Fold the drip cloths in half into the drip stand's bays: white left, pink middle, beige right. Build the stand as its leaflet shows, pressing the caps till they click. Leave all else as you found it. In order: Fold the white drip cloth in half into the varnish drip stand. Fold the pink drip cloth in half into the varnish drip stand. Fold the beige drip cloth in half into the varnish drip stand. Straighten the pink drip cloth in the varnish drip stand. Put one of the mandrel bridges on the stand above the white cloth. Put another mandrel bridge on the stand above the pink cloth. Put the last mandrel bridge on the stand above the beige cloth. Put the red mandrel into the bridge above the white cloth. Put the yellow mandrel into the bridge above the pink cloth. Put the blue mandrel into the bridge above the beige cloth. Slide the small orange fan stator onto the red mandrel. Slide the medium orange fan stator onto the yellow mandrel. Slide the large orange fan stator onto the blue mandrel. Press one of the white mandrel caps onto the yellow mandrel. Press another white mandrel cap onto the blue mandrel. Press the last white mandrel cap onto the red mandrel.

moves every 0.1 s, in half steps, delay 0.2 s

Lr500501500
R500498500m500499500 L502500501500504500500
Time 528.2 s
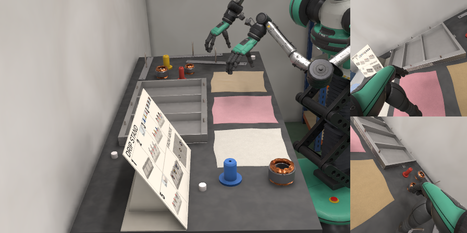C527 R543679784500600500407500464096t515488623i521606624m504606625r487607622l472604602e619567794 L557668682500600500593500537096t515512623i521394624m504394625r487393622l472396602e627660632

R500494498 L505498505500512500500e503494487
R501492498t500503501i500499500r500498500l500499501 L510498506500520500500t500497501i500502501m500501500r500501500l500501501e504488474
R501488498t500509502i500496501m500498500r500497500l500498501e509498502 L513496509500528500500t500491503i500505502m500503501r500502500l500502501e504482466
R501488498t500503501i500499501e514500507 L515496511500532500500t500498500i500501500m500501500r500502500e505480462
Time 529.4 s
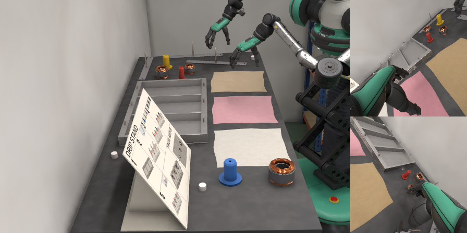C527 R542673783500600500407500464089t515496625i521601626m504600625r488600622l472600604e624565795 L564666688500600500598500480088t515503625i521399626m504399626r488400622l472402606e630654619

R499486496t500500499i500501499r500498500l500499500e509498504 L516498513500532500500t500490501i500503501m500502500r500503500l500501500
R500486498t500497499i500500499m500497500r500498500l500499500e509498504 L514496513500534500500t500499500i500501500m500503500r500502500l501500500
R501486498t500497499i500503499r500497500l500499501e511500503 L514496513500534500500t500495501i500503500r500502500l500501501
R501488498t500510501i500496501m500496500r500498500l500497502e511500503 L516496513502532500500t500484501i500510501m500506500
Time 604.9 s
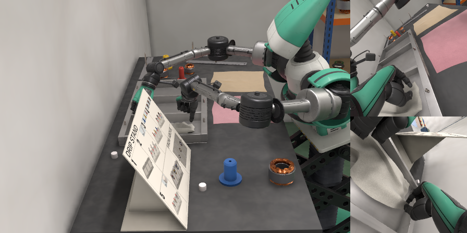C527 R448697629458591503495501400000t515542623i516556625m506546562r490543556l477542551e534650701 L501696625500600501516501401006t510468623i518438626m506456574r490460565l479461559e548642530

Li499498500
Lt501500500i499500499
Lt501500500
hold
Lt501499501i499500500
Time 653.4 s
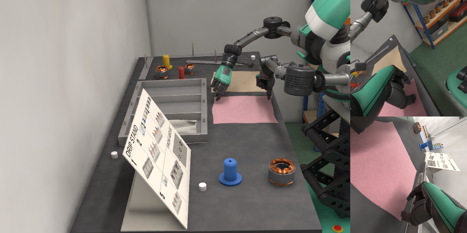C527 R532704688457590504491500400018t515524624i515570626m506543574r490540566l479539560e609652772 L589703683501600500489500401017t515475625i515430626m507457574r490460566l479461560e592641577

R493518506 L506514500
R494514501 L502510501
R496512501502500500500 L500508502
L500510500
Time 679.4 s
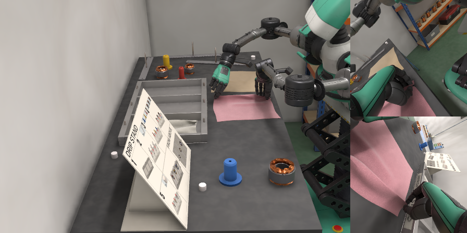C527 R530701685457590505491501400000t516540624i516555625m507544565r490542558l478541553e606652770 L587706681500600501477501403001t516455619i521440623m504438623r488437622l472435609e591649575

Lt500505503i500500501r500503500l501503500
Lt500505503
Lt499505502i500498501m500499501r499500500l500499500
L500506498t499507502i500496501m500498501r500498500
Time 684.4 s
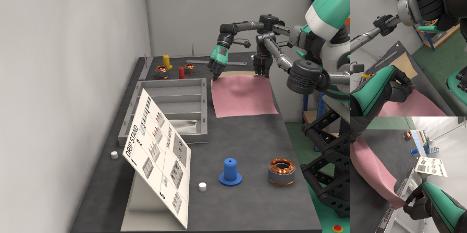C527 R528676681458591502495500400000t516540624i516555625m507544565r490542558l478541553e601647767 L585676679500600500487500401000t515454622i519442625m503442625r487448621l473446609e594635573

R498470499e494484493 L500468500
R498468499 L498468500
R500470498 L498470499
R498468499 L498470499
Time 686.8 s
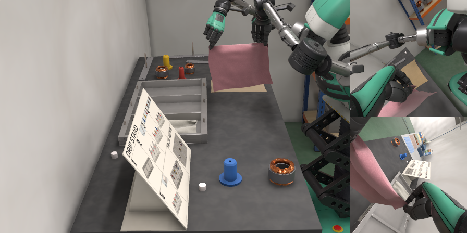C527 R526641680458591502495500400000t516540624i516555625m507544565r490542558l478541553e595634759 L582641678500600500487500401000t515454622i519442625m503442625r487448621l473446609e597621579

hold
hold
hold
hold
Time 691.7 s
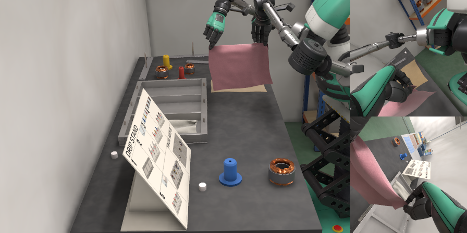C527 R525641680458591502495500400000t515540624i517555625m507544565r490542558l478541553e595634759 L582641678500600500487500401000t515454622i519442625m503442625r487448621l473446609e597621579

hold
hold
hold
hold
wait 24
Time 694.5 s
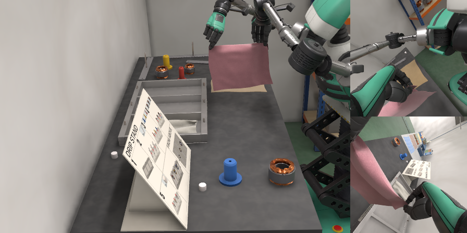C527 R525641680458591502495500400000t515540624i516555625m507544565r490542558l478541553e595634759 L582641678500600500487500401000t515454622i519442625m503442625r487448621l473446609e597621579

hold
hold
hold
hold
hold
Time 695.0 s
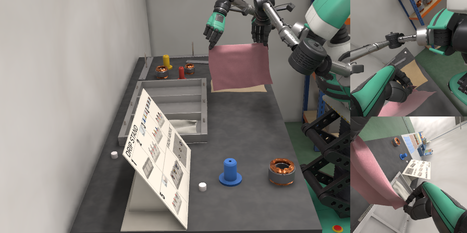C527 R525641680458591502495500400000t515540624i516555625m507544565r490542558l478541553e595634759 L582641678500600500487500401000t515454622i519442625m503442625r487448621l473446609e597621579

hold
hold
hold
hold
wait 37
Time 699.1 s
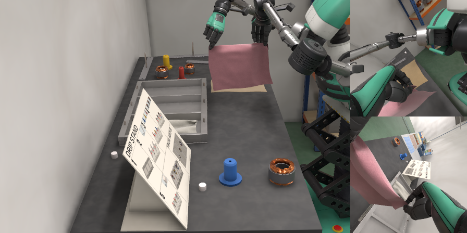C527 R525641680458591502495500400000t515540624i516555625m507544565r490542558l478541553e595634759 L582641678500600500487500401000t515454622i519442625m503442625r487448621l473446609e597621579

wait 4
B503499500
B508499500
L498500500 B514498500
B520497500
B525495500
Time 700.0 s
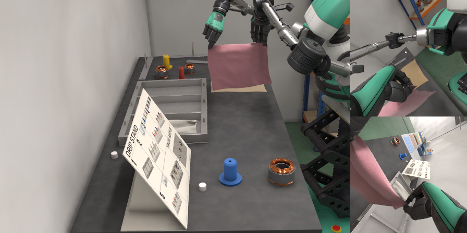C527 R524641681457590502495500400000t515540624i516555625m507544565r490542558l478541553e593634759 L580641678500600500487500401000t515454622i519442625m503442625r487448621l473446609e596621579

B529495500
B533494500
B535494500
B536494501
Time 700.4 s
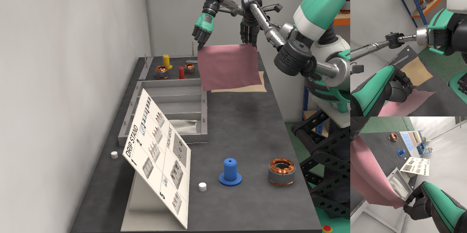C527 R510641681458590502495500400000t515540624i516555625m507544565r490542558l478541553e579634759 L567641679500600500487500401000t515454622i519442625m503442625r487448621l473446609e582621579

B535494501
B534494500
B531495500
B528496500
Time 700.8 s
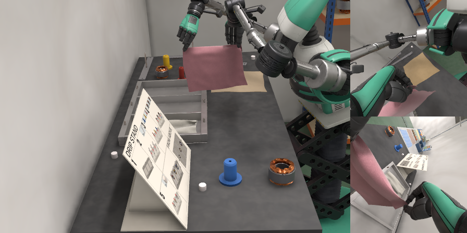C527 R496641681458591502495500400000t515540624i516555625m507544565r490542558l478541553e567634759 L553641678500600500487500401000t515454622i519442625m503442625r487448621l473446609e570621580

B523496500
B518497500
B512498500
B506499500
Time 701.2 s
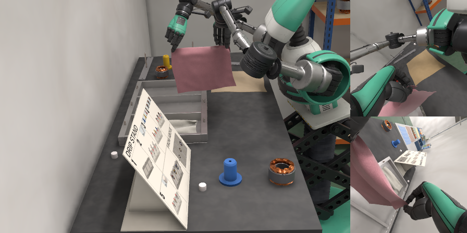C527 R484641681458591502495500400000t515540624i516555625m507544565r490542558l478541553e553634759 L540641679500600500487500401000t515454622i519442625m503442625r487448621l473446609e556621580

hold
hold
hold
hold
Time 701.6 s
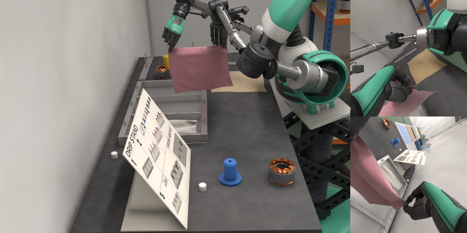C527 R483641681458591502495500400000t515540624i516555625m507544565r490542558l478541553e552634759 L539641679500600500487500401000t515454622i519442625m503442625r487448621l473446609e555621580

hold
hold
hold
hold
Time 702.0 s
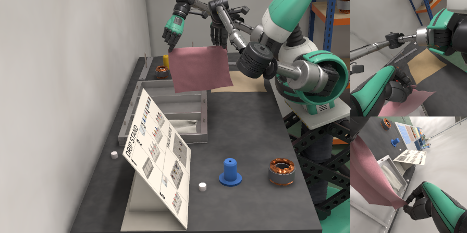C527 R482641681458591502495500400000t515540624i516555625m507544565r490542558l478541553e552634759 L539641679500600500487500401000t515454622i519442625m503442625r487448621l473446609e555621580

hold
hold
hold
hold
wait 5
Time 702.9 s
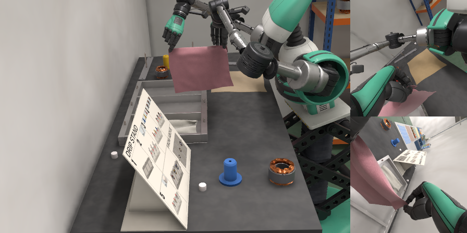C527 R483641681458591502495500400000t515540624i516555625m507544565r490542558l478541553e552634759 L539641679500600500487500401000t515454622i519442625m503442625r487448621l473446609e555621580

hold
hold
hold
hold
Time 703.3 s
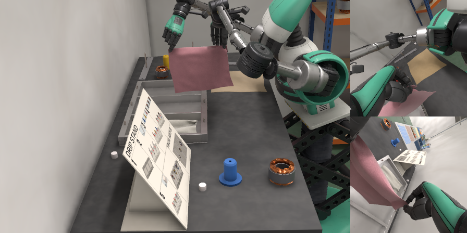C527 R483641681458591502495500400000t515540624i516555625m507544565r490542558l478541553e552634759 L539641679500600500487500401000t515454622i519442625m503442625r487448621l473446609e555621580

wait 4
R494498500 L494500501
R486498502 L486502502
R476500502 L476504502
R470502504 L468504502
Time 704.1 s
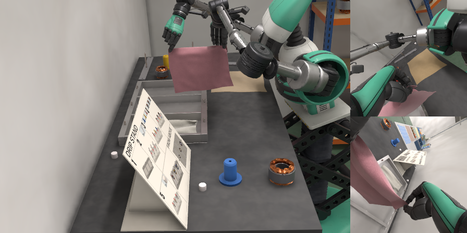C527 R482641681458591502495500400000t515540624i516555625m507544565r490542558l478541553e552634759 L539641679500600500487500401000t515454622i519442625m503442625r487448621l473446609e555621580

R468500504 L466504503
R466498505 L466504505
R468498502 L468502504
R468500502 L468502504
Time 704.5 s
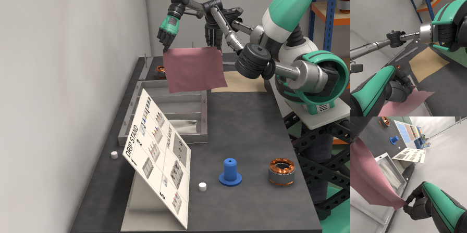C527 R475641682458591502495500400000t515540624i516555625m507544565r490542558l478541553e548634755 L531642679500600500487500401000t515454622i519442625m503442625r487448621l473446609e553623584

R468500502 L466504503e497502513
R466500505 L466504503e496500517
R468500504 L466504503e496500517
R468498504 L466504505
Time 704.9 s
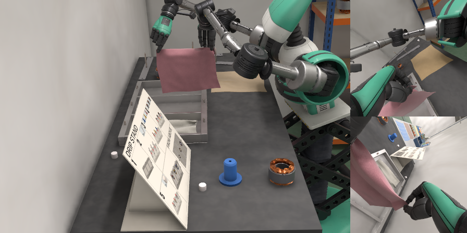C527 R468641682458591502495500400000t515540624i516555625m507544565r490542558l478541553e545634751 L524643680500600500487500401000t515454622i519442625m503442625r487448621l473446609e552624587

R468496502 L468502504
R468500502 L468504502
R466500505 L466504503
R466500505 L466504505
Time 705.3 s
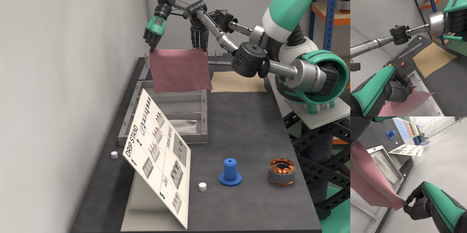C527 R461641683458591502495500400000t515540624i516555625m507544565r490542558l478541553e542633746 L517644681500600500487500401000t515454622i519442625m503442625r487448621l473446609e551625592

R468500502 L466504505
R468500502 L466504505
R468500504 L468504502e503492526
R468500504e490486469 L468504502e506486525
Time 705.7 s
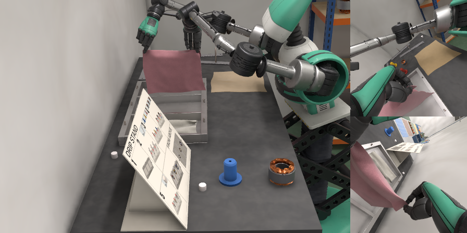C527 R454641684458591502495500400000t515540624i517555625m507544565r490542558l478541553e539632742 L510645682500600500487500401000t515454622i519442625m503442625r487448621l473446609e550626596

R474500503e493486471 L474502503e504490524
R484494502 L482498503e504494517
R494500501 Le501498510
hold
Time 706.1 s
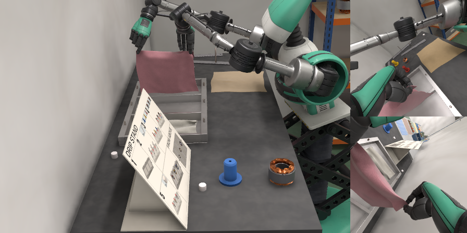C527 R447642684458591502495500400000t515540624i516555625m507544565r490542558l478541553e537630735 L503646683500600500487500401000t515454622i519442625m503442625r487448621l473446609e550624602

hold
R500498500 L500498500
hold
hold
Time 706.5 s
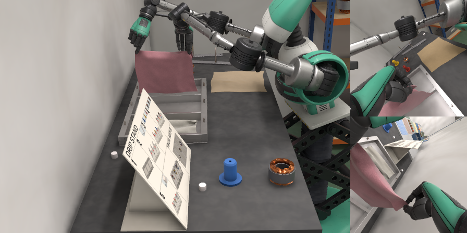C527 R446642685458591502495500400000t515540624i516555625m507544565r490542558l478541553e536630734 L502646683500600500487500401000t515454622i519442625m503442625r487448621l473446609e551624603

hold
L500500500502500500500
hold
hold
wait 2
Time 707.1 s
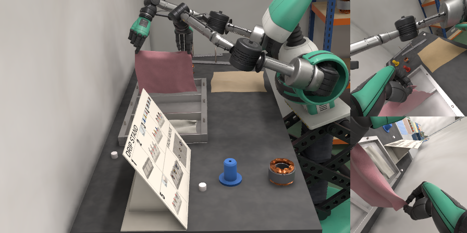C527 R446642685458591502495500400000t515540624i516555625m507544565r490542558l478541553e536630734 L502646683500600500487500401000t515454622i519442625m503442625r487448621l473446609e550624603

R500502500 L502502500
R500508500 L500508502
R500514502 L500514502
R500518502502500500500 L501518504
R502520501 L500520502
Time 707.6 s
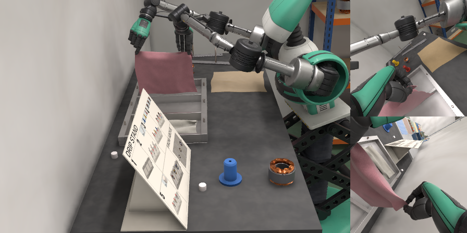C527 R446643685458590502495500400000t515540624i516555625m507544565r490542558l478541553e536631735 L502648683500600500487500401000t515454622i519442625m503442625r487448621l473446609e550625602

R502520501 L502520501
R501518504 L502520501
R501516504 L501520504
R500514502 L500516502
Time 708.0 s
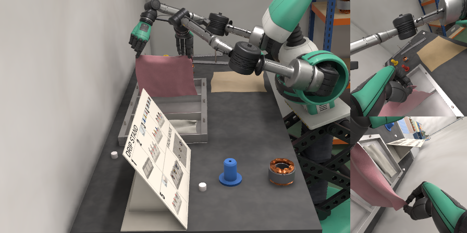C527 R446648685458591503495501400000t515540624i516555625m507544565r490542558l478541553e537634737 L502652683500600500487500401000t515454622i519442625m503442625r487448621l473446609e549627601

R502512500 L500510502
R502506500 L500504500
hold
hold
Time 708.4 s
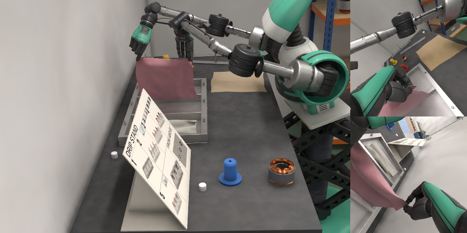C527 R446650686458591503495501400000t515540624i516555625m507544565r490542558l478541553e537635738 L502655684500600500487500401000t515454622i519442625m503442625r487448621l473446609e549628600

hold
hold
hold
hold
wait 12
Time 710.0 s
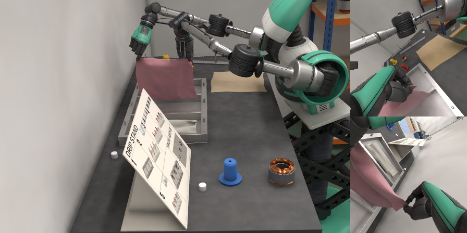C527 R447650686458591503495501400000t515540624i516555625m507544565r490542558l478541553e537635738 L502655684500600500487500401000t515454622i519442625m503442625r487448621l473446609e549628600

hold
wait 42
R500504500 L502506500e502496493
R502512500 L504512499
R501520498 L501518498
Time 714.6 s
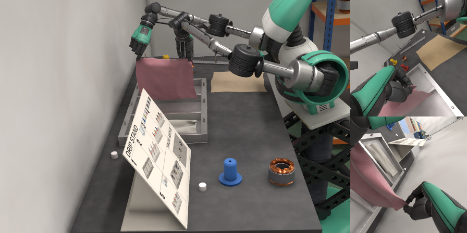C527 R447650686458591503495501400000t515540624i516555625m507544565r490542558l478541553e537635738 L502655684500600500487501401000t515454622i519442625m503442625r487448621l473446609e549628600

R500522494 L503522495
R501522487 L501522487
R499518482 L499520482
R499516480 L498518478
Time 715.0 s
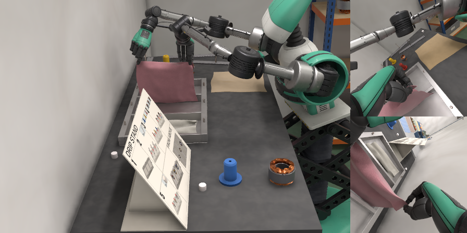C527 R447655684458591503495501400000t515540624i516555625m507544565r490542558l478541553e537638739 L502660683500600500487500401000t515454622i519442625m503442625r487448621l473446609e548630597

R500518477 L500518477
R500518477e499500496 L500516477
R498516478 L498516478
R498512478 L498514478
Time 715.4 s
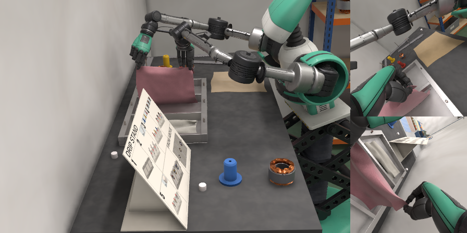C527 R446660680458591503495501400000t515540624i516555625m507544565r490542558l478541553e536639738 L502664678500600500487500401000t515454622i519442625m503442625r487448621l473446609e548632591

R498516478 L500516477
R498516478 L498516478
R500516477 L498516478
R500516477 L500516477
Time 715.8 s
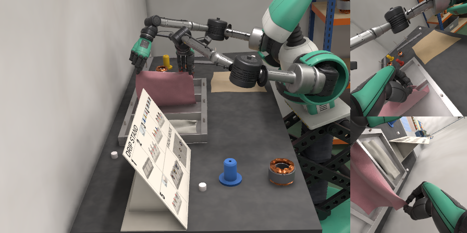C527 R446662675458591503495501400000t515540624i516555625m507544565r490542558l478541553e535639737 L502667674500600501487501401000t515454622i519442625m503442625r487448621l473446609e548634588

R500516477 L500516477e505502478
R498518478 L498518478
R498516478 L499518480
R498516478 L499518480
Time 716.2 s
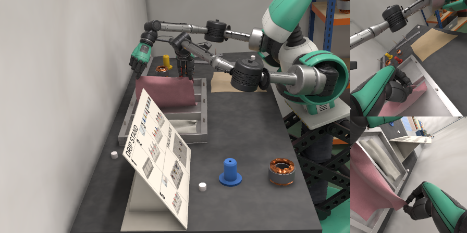C527 R446666670458591503495501400000t515540624i516555625m507544565r490542558l478541553e534641735 L502671669500600500487501401000t515454622i519442625m503442625r487448621l473446609e549635583

R499518480 L498516478
R499518480 L500518477
R501518479 L501518479
R501518479 L499518480
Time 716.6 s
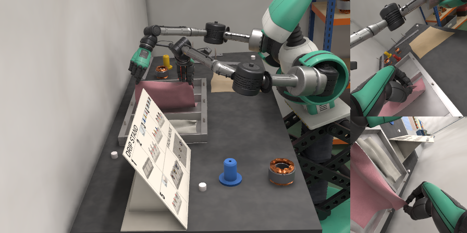C527 R445670666458591503495501400000t515540624i516555625m507544565r490542558l478541553e533642733 L501675664500600501487501401000t515454622i519442625m503442625r487448621l473446609e549637579

R499518480 L498518478
R499518480 L499518480
R499518480 L499518480
R499518480 L499518480
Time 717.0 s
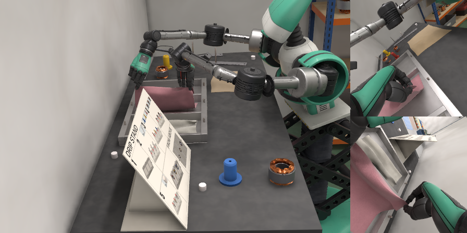C527 R445675661458591503495501400000t515540624i517555625m507544565r490542558l478541553e532644730 L501680659500600501487501401000t515454622i519442625m503442625r487448621l473446609e550640574

R499518480 L501518479
R499518480e497500488 L501518479e506502484
R499518480 L499518482
R500514484 L498514484
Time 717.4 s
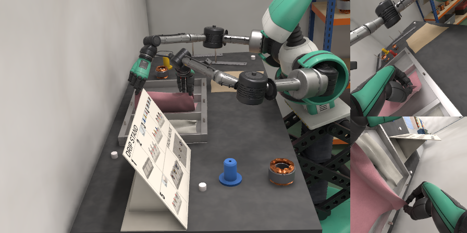C527 R445679656458591503495501400000t515540624i516555625m507544565r490542558l478541553e531645727 L501684654500600501487501401000t515454622i519442625m503442625r487448621l473446609e551642571

R501512489 L499512488
hold
L502500500
R500498500
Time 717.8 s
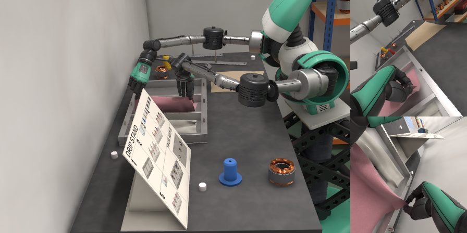C527 R445682654458591503495501400000t515540624i516555625m507544565r490542558l478541553e531646725 L500686652500600501487501401000t515454622i519442625m503442625r487448621l473446609e552643569

hold
hold
hold
hold
hold
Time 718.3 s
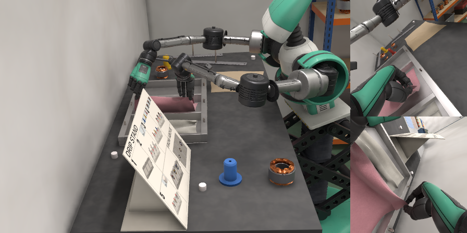C527 R444682654458591503495501400000t515540624i516555625m507544565r490542558l478541553e531646725 L501686652500600501487501401000t515454622i519442625m503442625r487448621l473446609e552643569

hold
hold
hold
hold
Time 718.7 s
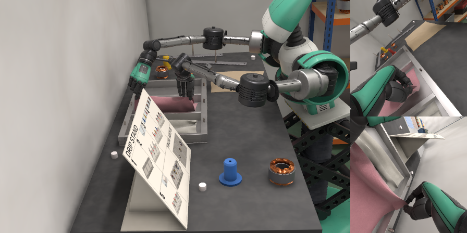C527 R444682654458591503495501400000t515540624i516555625m507544565r490542558l478541553e531646725 L501686652500600501487501401000t515454622i519442625m503442625r487448621l473446609e552643569

hold
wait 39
R501498498 L501500498
R502498493 L500500494
R502498491 L500500492
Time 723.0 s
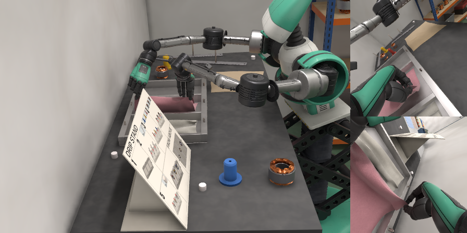C527 R444682654458591503495501400000t515540624i516555625m507544565r490542558l478541553e531646725 L501686652500600501487501401000t515454622i519442625m503442625r487448621l473446609e552643569

R501500489 L499498490500498500500
R501500487 L501498489
R503498487 L501500489
R503498489 L499500490
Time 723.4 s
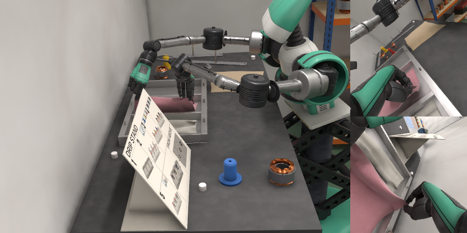C527 R445682652458591503495501400000t515540624i516555625m507544565r490542558l478541553e530646724 L500686650500600500488501401000t515454622i519442625m503442625r487448621l473446609e553643567

R501498489 L499500490
R502500491 L500498492
R502498493 L500498494
L501498496
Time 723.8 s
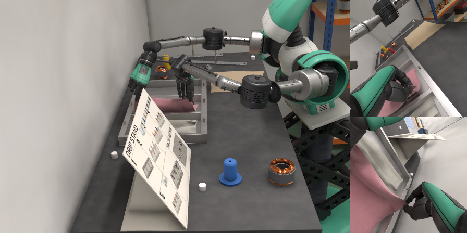C527 R445681649458591503495501400000t515540624i516555625m507544565r490542558l478541553e530646723 L500686648500600500488500401000t515454622i519442625m503442625r487448621l473446609e553644566

R500498500
R500500500
hold
hold
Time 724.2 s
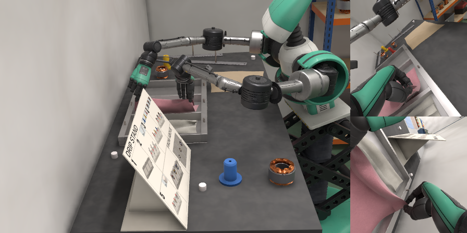C527 R445681649458591503495501400000t515540624i516555625m507544565r490542558l478541553e530646722 L500686647500600500488501401000t515454622i519442625m503442625r487448621l473446609e554644565

hold
hold
hold
hold
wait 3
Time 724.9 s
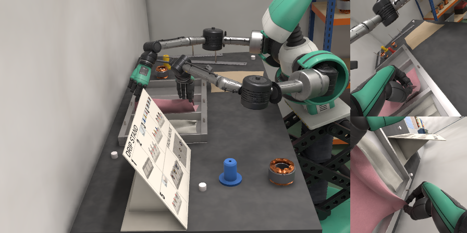C527 R445682648458591503495501400000t515540624i516555625m507544565r490542558l478541553e530646722 L500686647500600500488500401000t515454622i519442625m503442625r487448621l473446609e554644566

hold
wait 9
R501498506 L501500506
R501498512 L503500512
R503500520 L503500518
